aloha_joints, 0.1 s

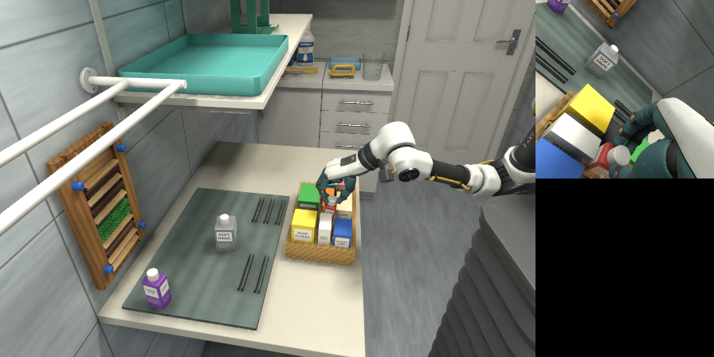R joints -14 25 130 3 -73 21, 385 -336 143, 12 -14 -98, 98 -12 13, 16, tips 15 31 124, 23 62 125, 6 61 125, -10 43 56, -22 42 51. Torso joints 437. Base. Camera 490 442 696, 7 -84 -54, -100 -7 -2
[-0.239, 0.445, 2.262, 0.057, -1.276, 0.369, 0.16, 0.015, 0.031, 0.124, 0.023, 0.062, 0.125, 0.006, 0.061, 0.125, -0.010, 0.043, 0.056, -0.022, 0.042, 0.051, 0.437, 0.000, 0.000, 0.000]

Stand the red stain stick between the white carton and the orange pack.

[-0.222, 0.517, 2.239, 0.163, -1.296, 0.422, 0.01, 0.014, 0.047, 0.119, 0.022, 0.056, 0.123, 0.005, 0.051, 0.120, -0.010, 0.043, 0.056, -0.021, 0.042, 0.051, 0.437, 0.000, 0.000, 0.000]
